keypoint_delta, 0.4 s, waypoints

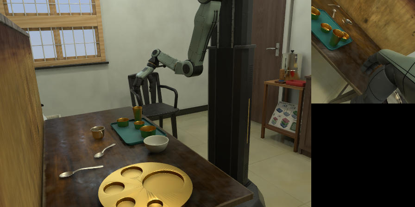R -94 326 1595, -6 100 3, -82 -3 -58, 81, tips 20 5 149, 30 103 150, 8 106 150, -13 48 80. Base. Camera 1185, -1 25 97, 100 5 0

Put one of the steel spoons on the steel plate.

R441510426460502478503495533t500517500i501482500m500482500r500500500
